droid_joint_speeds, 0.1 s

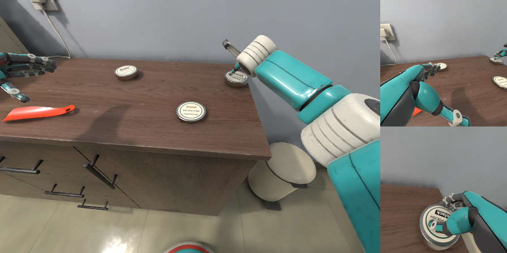R joints 97 17 -77 51 37 -55 96, 598 -97 841, 49 35 -80, 74 -66 16, 32, tips 10 12 82, 13 52 83, 3 57 83, -8 59 80, -19 60 72. L joints 23 65 32 100 101 -78 35, 359 292 925, 23 -77 -59, -97 -20 -11, 63, tips 10 18 76, 14 -80 76, 3 -80 77, -8 -80 74, -19 -76 62. Torso joints 176. Camera 152 9 1062, 66 6 -75, 9 -100 0

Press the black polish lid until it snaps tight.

[-0.03, -0.02, 0.00, -0.05, -0.02, 0.04, 0.00, 0.31, 0.001, -0.025, 0.001, 0.005, 0.019, 0.001, 0.000, 0.000, 0.000, 0.000, 0.000, 0.000, 0.010, -0.008, 0.009, 0.00, 0.00, 0.00, 0.00, 0.00, 0.00, 0.00, 0.00, 0.000, 0.000, 0.000, 0.000, 0.000, 0.000, 0.000, 0.000, 0.000, 0.000, 0.000, 0.000, 0.000, 0.000, 0.000, 0.000]
